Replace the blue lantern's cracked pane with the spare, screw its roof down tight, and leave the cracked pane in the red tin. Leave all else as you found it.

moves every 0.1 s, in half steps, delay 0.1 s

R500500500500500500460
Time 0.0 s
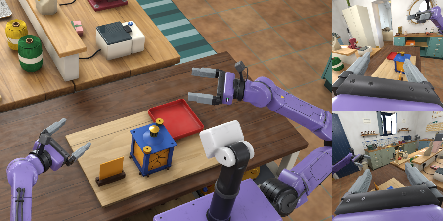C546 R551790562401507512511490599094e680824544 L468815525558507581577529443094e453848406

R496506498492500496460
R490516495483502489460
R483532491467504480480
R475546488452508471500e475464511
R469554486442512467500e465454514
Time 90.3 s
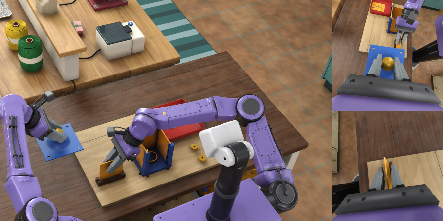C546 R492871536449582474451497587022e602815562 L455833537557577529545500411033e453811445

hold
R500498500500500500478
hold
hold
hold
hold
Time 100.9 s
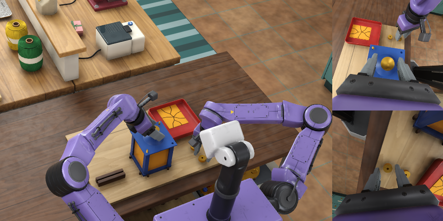C546 R575885567500600499414500551042e658817559 L531850564556577529546500411056e469799471

hold
R500506500502500500500
hold
hold
R500500500500500500470
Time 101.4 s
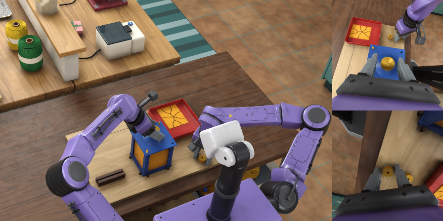C546 R575888567500600500414500550042e658818559 L531851564556577529546500411056e469799471

hold
hold
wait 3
R498476500500494500500 L486480493
R496448500500488500500 L471462484e485500475
R488410501500482500500 L446438467e475498452
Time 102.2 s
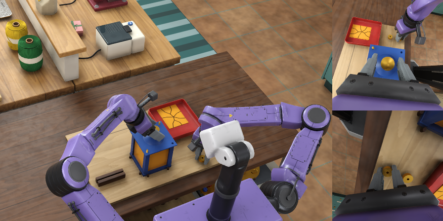C546 R575886568500600500413500549026e658817559 L530849564556577529546500411056e468798469

R480386503500478498500 L429430448e468500434
R470370506500474498500 L414436431e463504418
R461368510500470500500 L409450416e459512407
R443378515500468500500 L405464408e458522401
R425394520500468500500 L405470404e462528400
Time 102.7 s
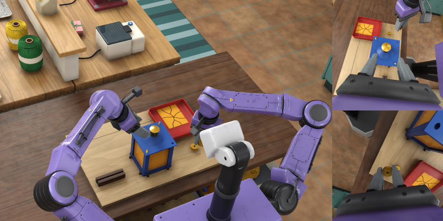C546 R570862569500600500406500533026e652806556 L514837551556577530546500411056e460800452

R400424526500468500500 L403474404e466536402
R382452531502468500500 L405476406e471540408
R374480535502470500500 L413478415e477540420
R374496535502472502500 L428480428
R390506530502476502500 L449486447
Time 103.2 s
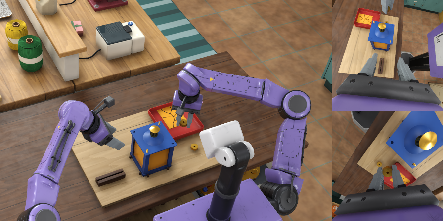C546 R548849575501600500401501510026e627799557 L495831532556577530546500411056e454808433

R414508525502482502500 L470492466
R445506517502488502500 L487496483
R471504510
hold
L500500500
